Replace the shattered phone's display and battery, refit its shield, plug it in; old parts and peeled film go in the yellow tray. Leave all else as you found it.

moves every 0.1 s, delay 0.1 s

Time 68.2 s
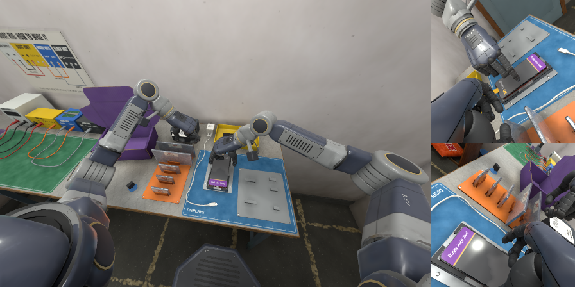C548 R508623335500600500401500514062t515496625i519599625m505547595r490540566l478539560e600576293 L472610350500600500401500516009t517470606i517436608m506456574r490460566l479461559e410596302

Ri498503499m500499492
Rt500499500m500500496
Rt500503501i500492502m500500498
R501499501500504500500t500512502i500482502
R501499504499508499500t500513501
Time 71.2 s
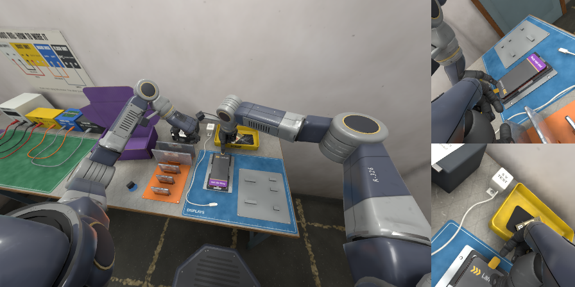C548 R509626356496594466511534593017t515524625i515569625m506543574r490540566l479539560e576560307 L472610350500600500401500516009t517470606i517436608m506456574r490460566l479461559e410596302

R500508498
R501504498e501500500
R501501499
hold
Rt501505500i500498500
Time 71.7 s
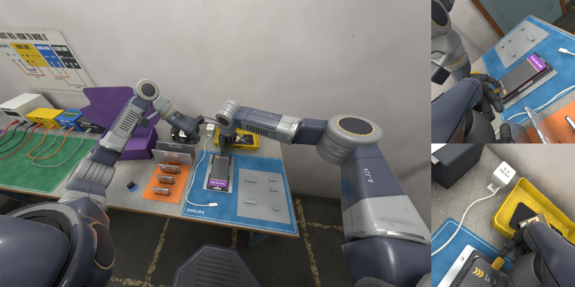C548 R509630356496594466513534593017t515524625i515569625m506543574r490540566l479539560e575561307 L472611350500600500401500516009t517470606i517436608m506456574r490460566l479461559e410596302

Rt500507500i500496500
hold
Rt500505500i500496500
Rt500505500i500496500
Rt500505500i500496500
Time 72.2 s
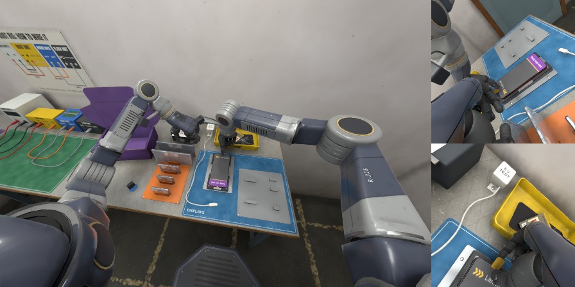C548 R509630356496594466513534593008t515531625i515565625m506543574r490540566l479539560e575561307 L472611350500600500401500516009t517470606i517436608m506456574r490460566l479461559e410596302

Rt500505500i500496500
Rt500505500i500499500
Rt500505500i500501500
Rt500506500i500501500
Rt500503499i500496499l500500499
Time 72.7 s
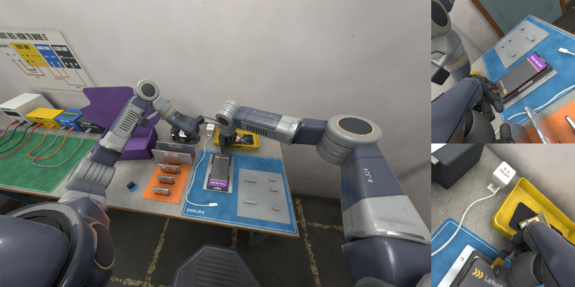C548 R509630356496594466513534593000t515539625i515562626m506543574r490540566l479539560e575561307 L472611350500600500401500516009t517470606i517436608m506456574r490460566l479461559e410596302

Rt501510496i502487497m500500498r500500498l500500498
Rt502519491i504478492m500500497r500500497l501500497
Rt503524488i505473488m500500497r500500497
Rm500500497r500500497l501501497
Rm500500497r500500497
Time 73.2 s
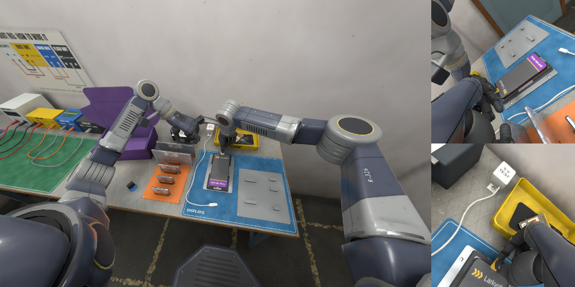C548 R509630356496594466513534593000t516547622i517557625m506544571r490540564l479539557e575561307 L472611350500600500401500516009t517470606i517436608m506456574r490460566l479461559e410596302

Ri504475488m500500497r500500497l500500498
Rt503520490m500500497r500500497l500500498
Rm500500497l500500498
Rm500500497r500501497l500501498
hold
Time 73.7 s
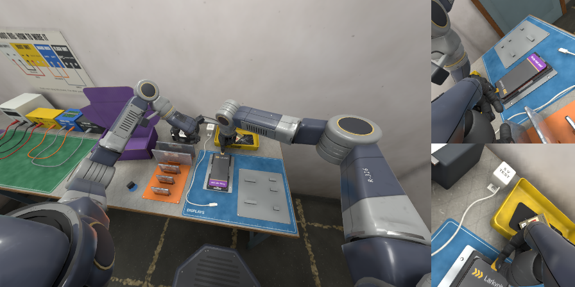C548 R509630356496594466513534593000t516547622i517557625m506544567r490540560l479540554e575561307 L472611350500600500401500516009t517470606i517436608m506456574r490460566l479461559e410596302

Rm500500497r500501498l500501498
R500498497504501500500
R500496495508501499500m500501498r500501499
R499495492511500498500
R499494490514500498500
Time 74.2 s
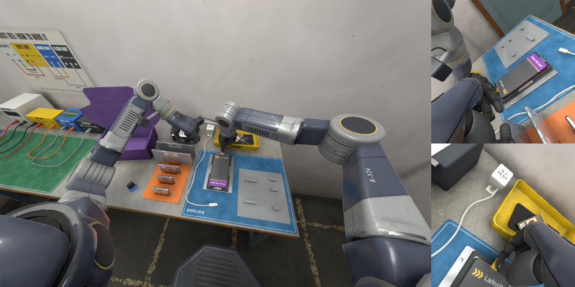C548 R509629355496596471514529595000t516547622i517557625m506544563r490541557l478541552e576560307 L472611350500600500401500516009t517470606i517436608m506456574r490460566l479461559e410596302

R499494489516500498500t503519491r499501499l500501499e505490498
R498495488516499498500e501489499
R498496487516499498500
R498497486516500498500 L502500499t500498500i500504499
R498498486516500497500t503516492i505474487r500501500 L511503500499500499500t500496500i501505500
